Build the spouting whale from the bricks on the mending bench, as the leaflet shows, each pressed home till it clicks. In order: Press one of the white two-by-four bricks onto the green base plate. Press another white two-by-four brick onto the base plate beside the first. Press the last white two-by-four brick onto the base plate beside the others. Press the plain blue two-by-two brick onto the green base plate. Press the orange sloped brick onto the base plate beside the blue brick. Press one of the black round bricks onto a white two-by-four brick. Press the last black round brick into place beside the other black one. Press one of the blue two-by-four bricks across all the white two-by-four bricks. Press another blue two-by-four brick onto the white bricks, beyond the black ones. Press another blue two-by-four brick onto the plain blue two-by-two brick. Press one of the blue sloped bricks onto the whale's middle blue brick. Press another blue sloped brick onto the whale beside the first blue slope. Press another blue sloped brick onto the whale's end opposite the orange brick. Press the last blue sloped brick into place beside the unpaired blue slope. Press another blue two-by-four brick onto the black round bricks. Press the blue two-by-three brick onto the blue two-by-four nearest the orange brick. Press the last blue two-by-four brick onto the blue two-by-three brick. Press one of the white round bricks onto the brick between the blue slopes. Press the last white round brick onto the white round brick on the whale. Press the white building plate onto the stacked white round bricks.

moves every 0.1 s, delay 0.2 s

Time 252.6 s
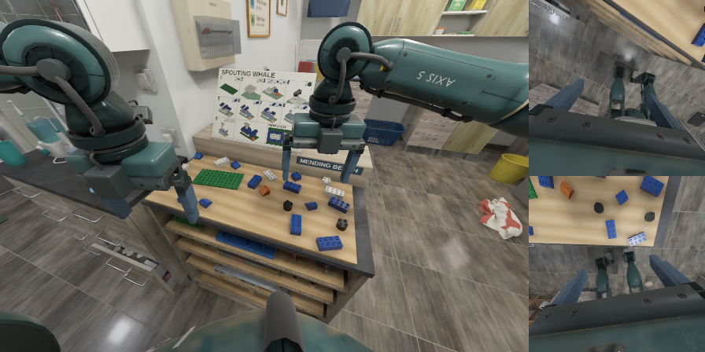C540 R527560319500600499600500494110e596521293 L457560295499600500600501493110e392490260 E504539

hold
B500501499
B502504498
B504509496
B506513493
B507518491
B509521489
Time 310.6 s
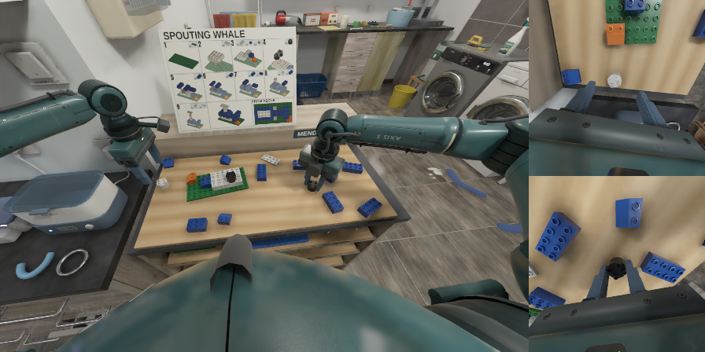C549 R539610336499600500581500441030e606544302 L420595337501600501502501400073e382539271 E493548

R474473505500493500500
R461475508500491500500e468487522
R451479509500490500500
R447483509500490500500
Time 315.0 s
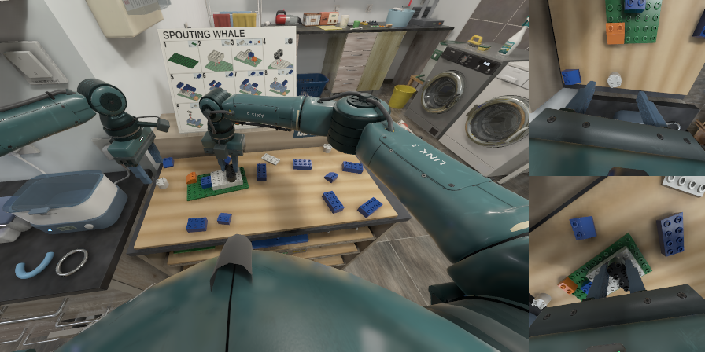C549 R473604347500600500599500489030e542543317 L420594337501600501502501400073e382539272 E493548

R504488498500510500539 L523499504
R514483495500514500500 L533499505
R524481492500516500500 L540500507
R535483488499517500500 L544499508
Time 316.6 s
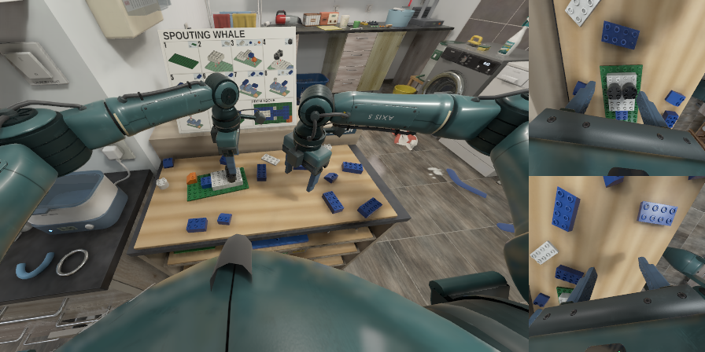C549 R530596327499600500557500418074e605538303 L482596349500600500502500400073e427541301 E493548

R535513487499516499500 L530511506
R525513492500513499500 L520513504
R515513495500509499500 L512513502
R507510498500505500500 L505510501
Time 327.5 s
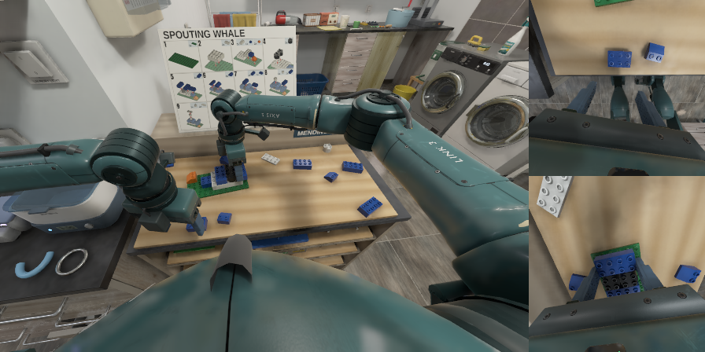C549 R480604345500600500527500404062e550542319 L456594291500600501600500490070e384539274 E493548

R500502500
R500501500500500500500
hold
hold
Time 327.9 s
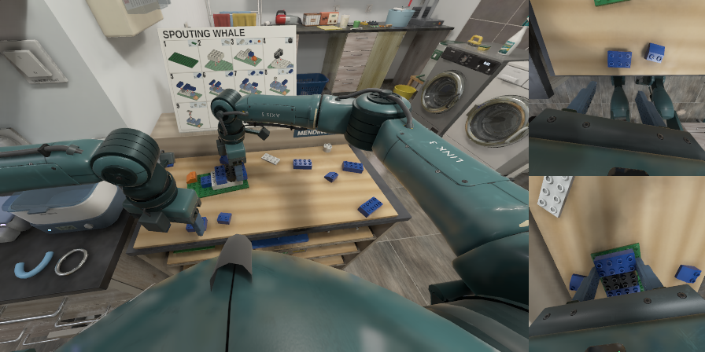C549 R480604345500600500527500404062e550542318 L456594291500600500600500490070e384539274 E493548

R500500500500500500510
R500499500500500500508
hold
R500497500
R500490500
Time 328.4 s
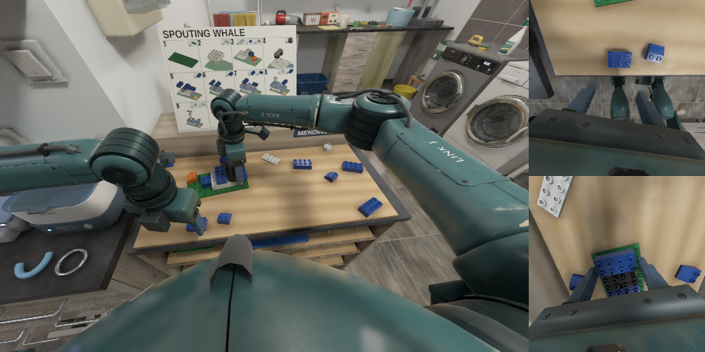C549 R480604345500600500527500404070e550542318 L456594291500600500600500490070e384539274 E493548

R502483499
R513481496500498500500
R527484493500497500500
R542487489500496500500
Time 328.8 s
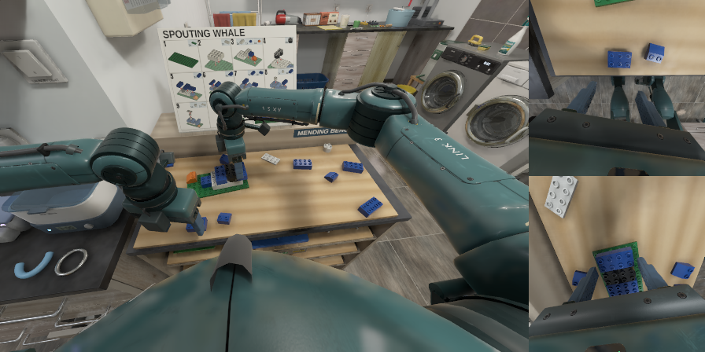C549 R482598344500600500528500404070e553539319 L456594291500600500600500490070e384539274 E493548

R551491486500496500500
R555495484499496500500
R555498484499496500500
R555499485499496500500
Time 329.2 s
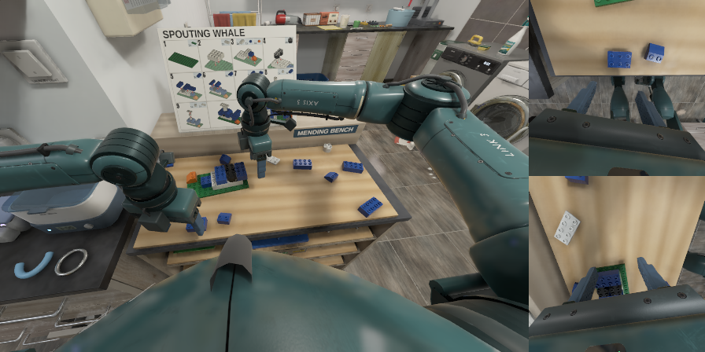C549 R501594339499600500533500406070e574537317 L456594291500600500600500490070e383539273 E493548

R555500485500495499500
R556501484500495499500
R556502484499496499500e549498471
R556503484499496500500e547498466
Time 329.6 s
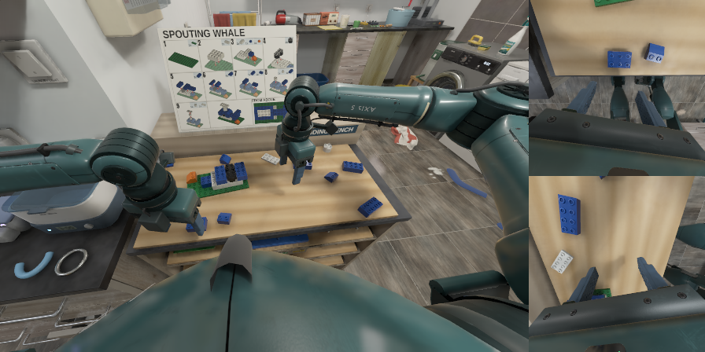C549 R525594332499600500540501408070e596537309 L456594291500600500600500490070e383539273 E493548

R556504484500496500500e546499461
R556505484500496499500
R555504485500495499500
R554507485499495499500
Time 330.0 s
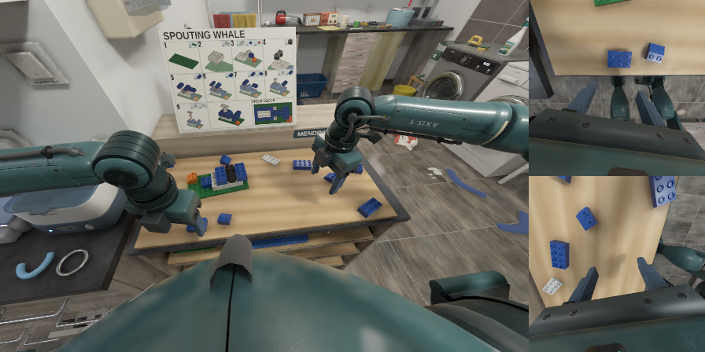C549 R548596326499600500545501411070e616537293 L456595291500600500600500490070e383539273 E493548

R553509485499496500500
R549510486500496500500
R541511488500496499500
R529513492500496499500
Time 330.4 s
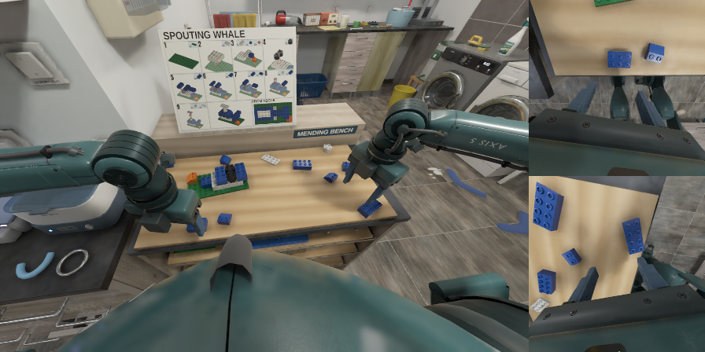C549 R570599320499600500551501414070e629538273 L456595291500600500600500490070e383539273 E493548

R518513495
R509510498
R503507499
hold
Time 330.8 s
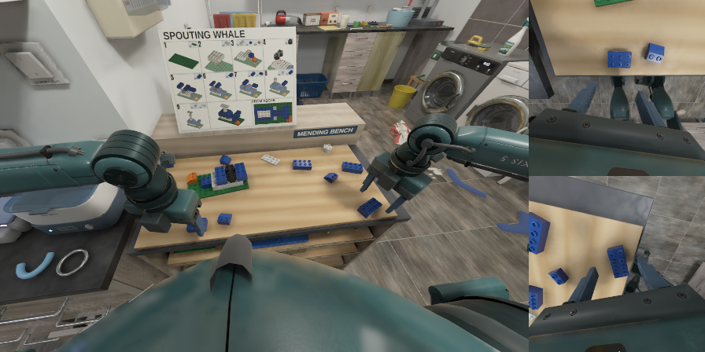C549 R579604317499600500554501416070e632539265 L456595291500600500600500490070e384539273 E493548

hold
R500500501500499500500
hold
hold
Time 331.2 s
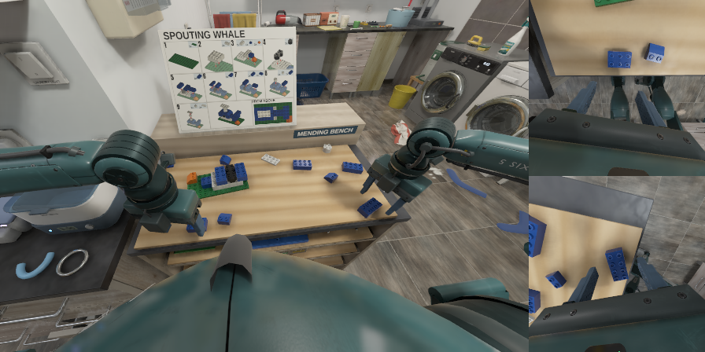C549 R579605317499600500554500416070e632539265 L456595291500600500600500490070e384539274 E493548

R499503500500501500468
R499507500
R500511500499500500500
R501513500
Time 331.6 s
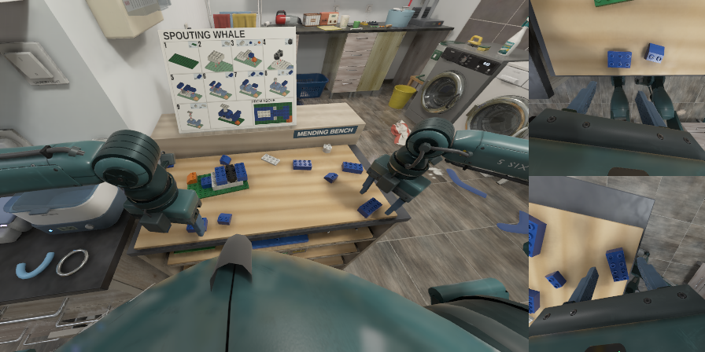C549 R579606317499600500554500416060e632539265 L456595291500600500600500490070e384539274 E493548

R500511499
R500507499
R500503500
R500501501
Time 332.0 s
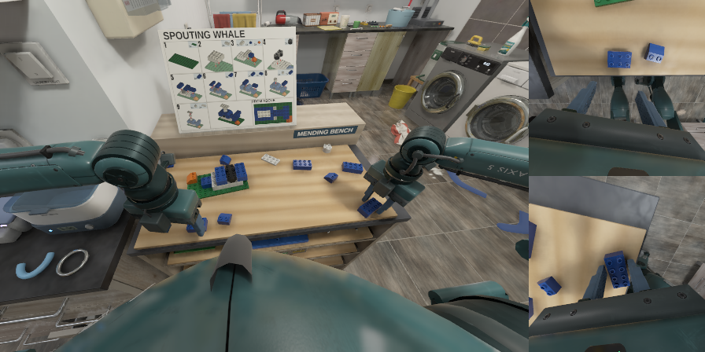C549 R579610317499600499554500416038e632540266 L456595291500600500600500490070e384539274 E493548

hold
hold
hold
R500500500500500500462
hold
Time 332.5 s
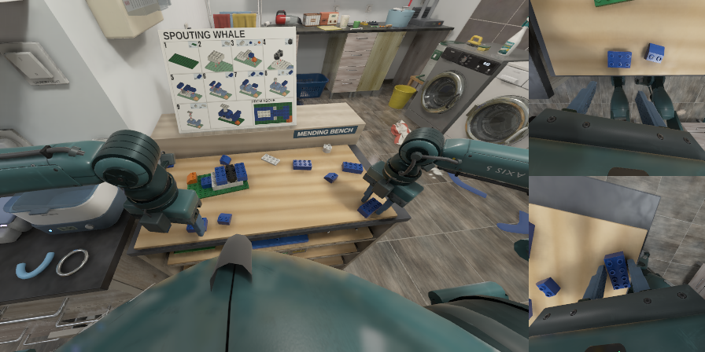C549 R579611317499600499554500416038e632540266 L456595291500600500600500490070e384539274 E493548

hold
hold
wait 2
R500497500
R500491500
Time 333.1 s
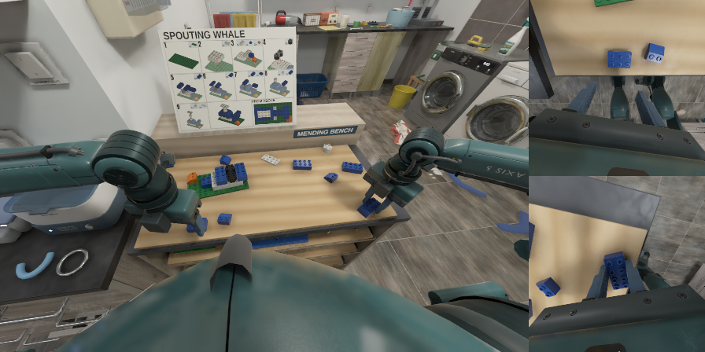C549 R579611317499600499554500416030e632540266 L456595291500600500600500490070e384539274 E493548

R494484501
R482479503500501500500
R466478506500502500500
R449479509500503500500e481495545
